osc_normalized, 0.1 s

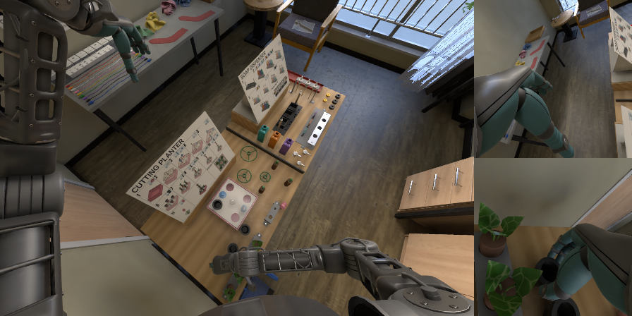R 88 73 49, 0 0 -100, -3 100 0, 47, tips 15 14 125, 24 76 126, 6 75 126, -10 40 66. L 680 185 600, 0 0 -100, -98 18 0, 96, tips 15 12 123, 21 -106 124, 4 -106 125, -13 -107 122. Base. Head -10 66. Camera 219 -10 895, 40 -7 -91, -17 -99 0

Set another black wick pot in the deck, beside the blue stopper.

[0.000, 0.000, 0.000, 0.000, 0.000, 0.000, 0.35, 0.005, 0.042, -0.006, -0.005, -0.013, -0.006, 0.000, -0.016, -0.006, 0.000, 0.000, -0.010, 0.000, 0.000, 0.000, 0.000, 0.000, 0.000, -1.00, 0.000, 0.000, 0.000, 0.000, 0.000, 0.000, 0.000, 0.000, 0.000, 0.000, 0.000, 0.000, 0.000, 0.000, 0.000, 0.000, 0.000]
